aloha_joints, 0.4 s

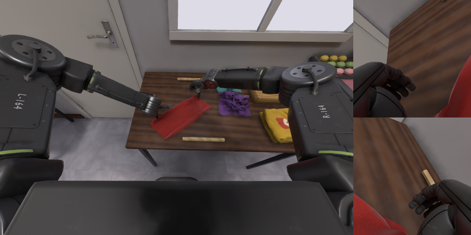R joints 89 28 -120 75 75 -26 33, 634 -110 825, 0 -1 -100, 87 50 0, 60, tips 13 3 104, 18 76 106, 4 75 105, -11 76 102, -23 78 91. L joints 100 24 -134 113 44 -66 126, 492 116 826, -2 0 -100, -95 -30 2, 60, tips 12 -3 105, 18 -76 105, 3 -76 105, -10 -76 102, -23 -76 91. Torso joints 706. Base. Head 0 58. Camera 124 0 1361, 53 0 -85, 0 -100 0
[1.752, 0.426, -2.344, 1.971, 0.773, -1.150, 2.197, 0.74, 0.012, -0.003, 0.105, 0.018, -0.076, 0.105, 0.003, -0.076, 0.105, -0.010, -0.076, 0.102, -0.023, -0.076, 0.091, 1.546, 0.483, -2.090, 1.307, 1.302, -0.458, 0.578, 0.75, 0.013, 0.003, 0.104, 0.018, 0.076, 0.106, 0.004, 0.075, 0.105, -0.011, 0.076, 0.102, -0.023, 0.078, 0.091, 0.706, 0.000, 0.000, 0.000, 0.002, 1.011]

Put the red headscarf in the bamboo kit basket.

[1.695, 0.508, -2.245, 1.941, 0.663, -0.993, 1.835, 0.74, 0.012, -0.003, 0.105, 0.018, -0.076, 0.105, 0.003, -0.076, 0.105, -0.010, -0.076, 0.102, -0.023, -0.078, 0.091, 1.555, 0.567, -2.048, 1.577, 0.865, -0.704, 1.201, 0.74, 0.013, 0.003, 0.104, 0.018, 0.075, 0.106, 0.004, 0.075, 0.105, -0.011, 0.076, 0.102, -0.023, 0.077, 0.091, 0.707, 0.000, 0.000, 0.000, 0.003, 1.010]
